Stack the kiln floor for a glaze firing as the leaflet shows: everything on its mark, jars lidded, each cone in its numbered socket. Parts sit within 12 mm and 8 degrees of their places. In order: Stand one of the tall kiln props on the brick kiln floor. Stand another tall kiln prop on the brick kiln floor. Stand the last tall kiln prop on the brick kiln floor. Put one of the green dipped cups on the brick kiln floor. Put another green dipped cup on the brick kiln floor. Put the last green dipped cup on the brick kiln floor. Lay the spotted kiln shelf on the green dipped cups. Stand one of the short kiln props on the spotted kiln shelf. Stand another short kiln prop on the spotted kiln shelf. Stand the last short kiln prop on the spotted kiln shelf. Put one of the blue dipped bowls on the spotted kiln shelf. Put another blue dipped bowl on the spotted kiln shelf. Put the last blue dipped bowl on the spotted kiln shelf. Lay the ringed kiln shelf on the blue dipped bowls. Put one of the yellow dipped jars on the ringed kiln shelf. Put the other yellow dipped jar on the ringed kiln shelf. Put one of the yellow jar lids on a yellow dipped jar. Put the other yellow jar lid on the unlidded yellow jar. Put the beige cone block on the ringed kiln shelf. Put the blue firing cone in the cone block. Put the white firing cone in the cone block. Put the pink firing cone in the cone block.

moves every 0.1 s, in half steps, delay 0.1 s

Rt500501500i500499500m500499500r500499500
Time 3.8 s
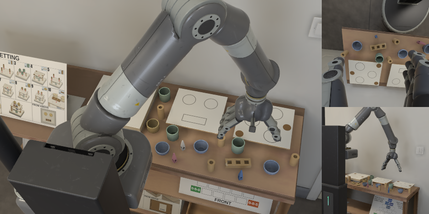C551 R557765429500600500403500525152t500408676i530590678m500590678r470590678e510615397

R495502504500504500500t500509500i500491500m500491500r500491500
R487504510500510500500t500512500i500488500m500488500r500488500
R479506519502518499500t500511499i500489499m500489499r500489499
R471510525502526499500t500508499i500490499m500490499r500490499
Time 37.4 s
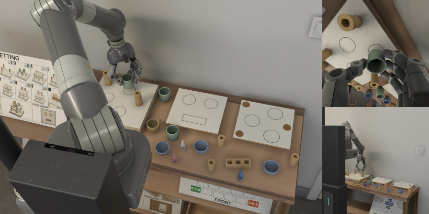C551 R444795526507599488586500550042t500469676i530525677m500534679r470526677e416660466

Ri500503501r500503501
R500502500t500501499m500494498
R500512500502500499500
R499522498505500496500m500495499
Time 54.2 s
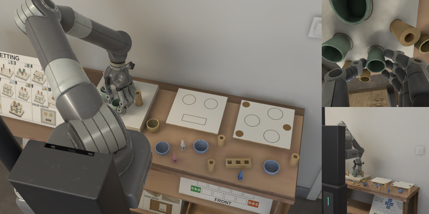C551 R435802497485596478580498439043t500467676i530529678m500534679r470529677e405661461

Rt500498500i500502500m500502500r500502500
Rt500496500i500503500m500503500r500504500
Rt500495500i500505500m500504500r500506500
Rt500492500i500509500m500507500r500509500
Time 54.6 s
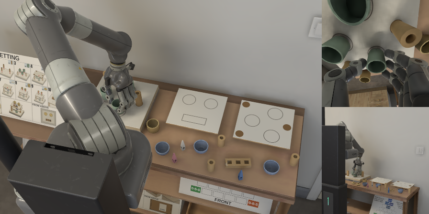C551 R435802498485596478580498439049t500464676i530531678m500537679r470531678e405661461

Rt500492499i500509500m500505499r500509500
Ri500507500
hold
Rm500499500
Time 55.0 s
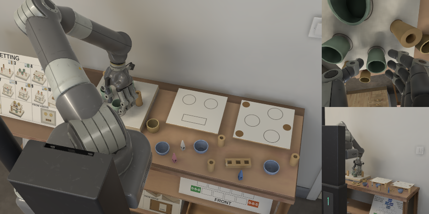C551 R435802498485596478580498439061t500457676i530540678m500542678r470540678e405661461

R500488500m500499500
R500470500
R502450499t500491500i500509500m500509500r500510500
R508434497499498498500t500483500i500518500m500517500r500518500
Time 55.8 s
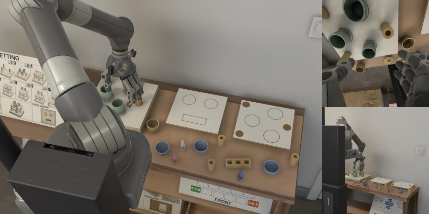C551 R447783496490597478588498452120t500427676i530571678m500570678r470573678e410646457

R596502486503464498500t500484501r500517500e541496516
R593510486504466499500t500492500r500510499e546500520
R595514485504466499500t500495498i500505499m500506499e550500519
R595514485504466499500t500496499m500504499r500501500
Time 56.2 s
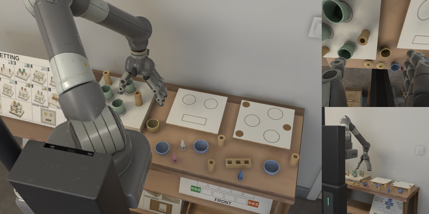C551 R468785493496598479597499477152t500410677i530588679m500588679r470590678e420646461

R595514485506466498500t500497499
R595514485506466498500
R592516484504466499500
R595516485504466499500
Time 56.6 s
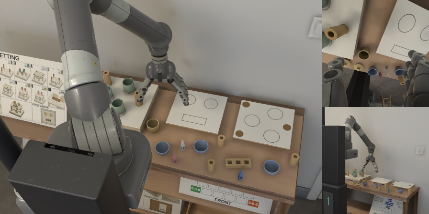C551 R489788490501598483600499504152t500408676i530590678m500590678r470591678e435645465

R595514485506466501500
R595514485506466501500
R595514485506466501500
R595514485506466501500
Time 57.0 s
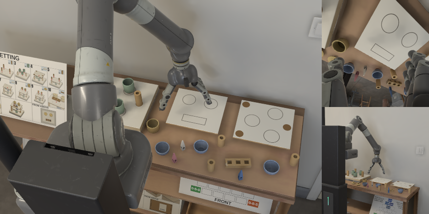C551 R510792487504599487595500531152t500408676i530590678m500590678r470590678e454646466

R596514486506466501500
R595516485506466501500
R596516483506466501500
R595514482505466504500e588514480
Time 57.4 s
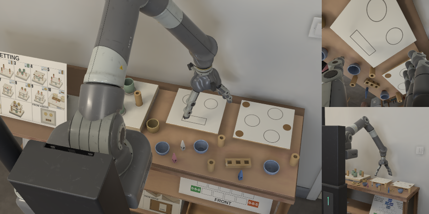C551 R532795484506599492583500555152t500408676i530590678m500590678r470590678e474647464

R595514485505466504500e587518478
R595514485504466502500
R595516485504466502500
R596516483505466504500
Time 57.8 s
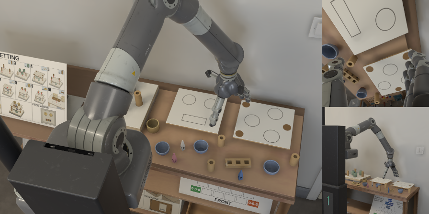C551 R553799481505600496565500576152t500408676i530590678m500590678r470590678e493652458

R596514483504466505500
R595516485502466503500
R589518487504468502500
R581518487504472502500
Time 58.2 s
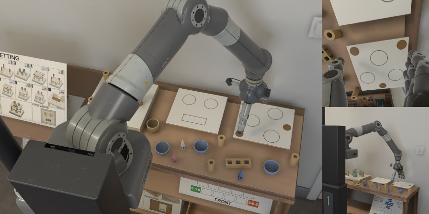C551 R573803478502600499543501590152t500408676i530590678m500590678r470590678e511661450

R567518488502478503500
R549518492501484502500
R530514497503490500500
R512506499502496499500
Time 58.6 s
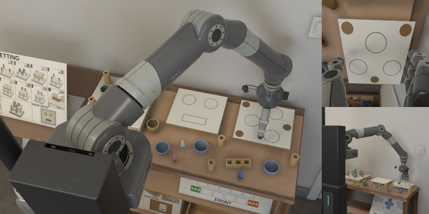C551 R585806476500600500531500595152t500408676i530590678m500590678r470590678e519670445

hold
hold
R498500501500500500500
hold
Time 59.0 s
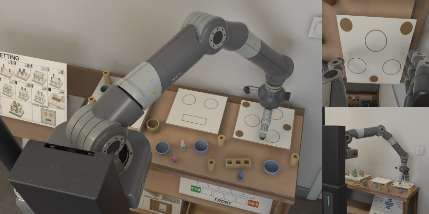C551 R585807476500600500530500595152t500408676i530590678m500590678r470590678e519670445

hold
Rt500498499i500502499m500502499r500502499
Rt500491494i500510495m500509495r500509495
Rt500481488i500519489m500519489r500519489
Rt500476482i500521487m500521487r500524484
Rt500479484i500520486m500520486r500520486
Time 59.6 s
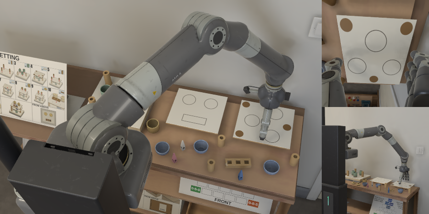C551 R585807476500600500530500595152t500397670i530602672m500602672r470602672e519670445

hold
Rt500493494
Rm500503498
hold
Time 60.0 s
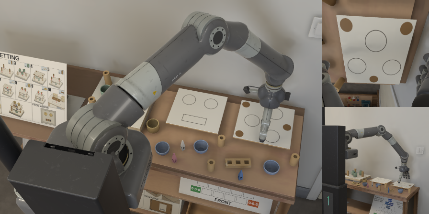C551 R585807476500600500530500595152t500381657i530618660m500618661r470618661e519670445

R500510500
R500530500
R499546498
R499550498
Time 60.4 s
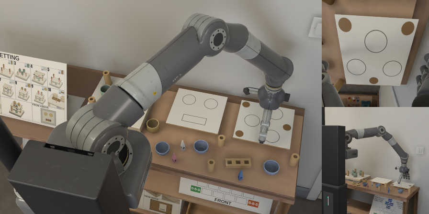C551 R585811476500600500530500595152t500380656i530618660m500619660r470618660e520675445

R498544501
R500534500
R500520500
R500508500
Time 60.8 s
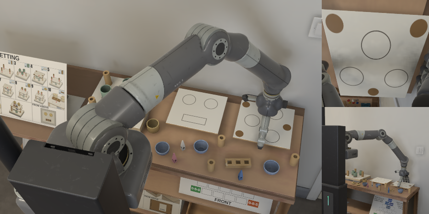C551 R585820476500600499530501595152t500380656i530618660m500619660r470618660e521682445

hold
hold
Rt500510509i500491506m500490506r500491506
Rt500512510i500487508m500487508r500487508
Rt500507506i500488508r500488508
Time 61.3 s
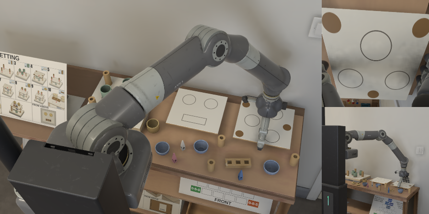C551 R585820476500600500530500595152t500383659i530614663m500614663r470614663e522682445

Ri500503497m500504497r500504497
Rt500511506i500501499m500501499r500501499
Rt500520511i500496502m500496502r500496502
Rt500526513i500489506m500490506r500490506
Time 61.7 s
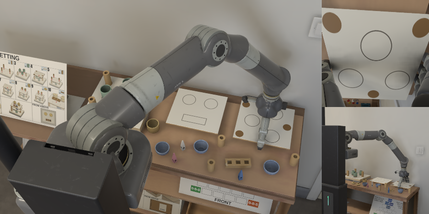C551 R585820476500600500530500595152t500388662i530612664m500613664r470613664e522682445

Rt500523512i500488507m500489506r500489506
R502496503
R501486502
R498470504
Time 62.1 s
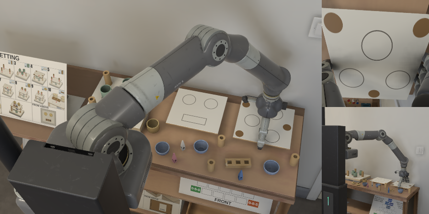C551 R585820476500600499530501595152t500390664i530611664m500611664r470611664e521681445

R492454503
R481446505
R465440510
R447444516t500521511i500488507e460434521
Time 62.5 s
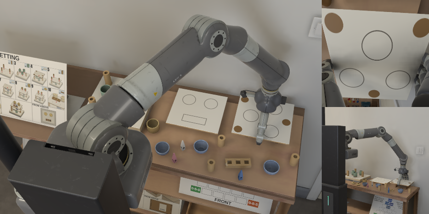C551 R581809477500600500530500595152t500390664i530611664m500611664r470611664e518670446

R428452518
R413464522
R407472524
R403480525t500520510i500487507m500490506
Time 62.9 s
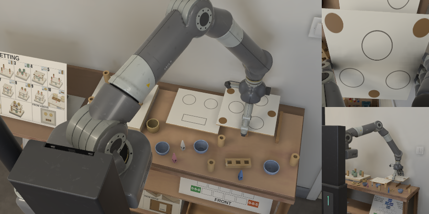C551 R563802481501600500531500595152t500390664i530611664m500611664r470611664e507656451

R403482525
R403484525
R404484524
R404484524
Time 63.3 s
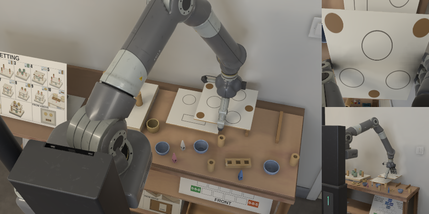C551 R541799487501600500531500595152t500390664i530611664m500611664r470611664e495648455

R404484527
R403484525t500519509m500489506r500489506
R403484525e432480517
R404484524e431482516
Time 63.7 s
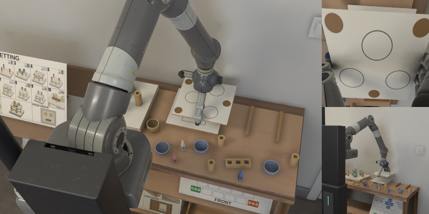C551 R520796492500600500531500595152t500390663i530611665m500611664r470611664e481642459

R406484525e434484513
R404484524e435484510
R403486525e433486509
R403486525e434488506
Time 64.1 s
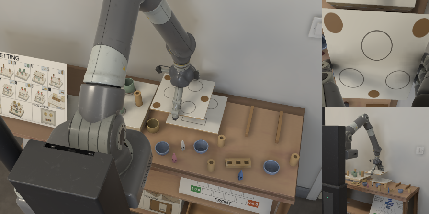C551 R499794498501600500531500595152t500389663i530611665m500611665r470611664e466639461

R403484525t500518510i500486508e431490503
R404482524e429490500
R404484524e430492498
R404486524e432496497
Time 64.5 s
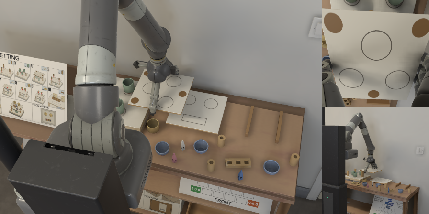C551 R477791503500600500531500595152t500388663i530610666m500610665r470610665e450636461

R404484524e431496496
R404484524e431498493
R404486524e435502492
R412488523e440504491
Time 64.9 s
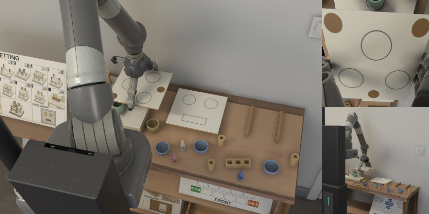C551 R456789508500600500531500595152t500388663i530610666m500610665r470610665e435636459

R420490521e447506493
R431496516e455510494
R443500514e465512497
R457506510e474514500
